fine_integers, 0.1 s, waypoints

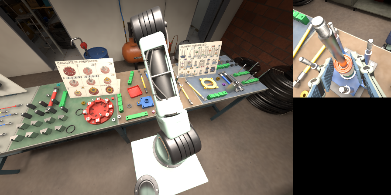R 424 -211 141, -47 -47 -74, -70 71 -1, 39. Base. Camera -10 116 701, 56 -15 -82, -26 -97 0
42446,-21123,14054,9251,-22568,3630,3907,0,0,0

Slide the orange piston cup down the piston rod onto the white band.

42403,-21099,12583,9330,-22508,3465,2957,0,-27,-1
